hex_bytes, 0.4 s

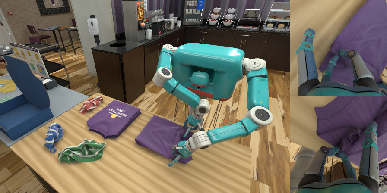R 273 747 735, -23 96 14, -83 -27 49, 0, tips 0 -5 121, 85 0 118, 0 8 120, -76 0 121. L 153 748 541, -45 85 27, -73 -53 43, 2, tips 0 8 123, 76 0 121, 0 -7 122, -86 0 117. Base. Camera 1590, -1 55 84, 100 2 0

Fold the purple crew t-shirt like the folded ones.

8057E87F8838817806B1A80062C8AA87780079F800A118FB7248007788037E37F18C9800802B228009F68BC8D78007718005AE9147AC8007B4800800800
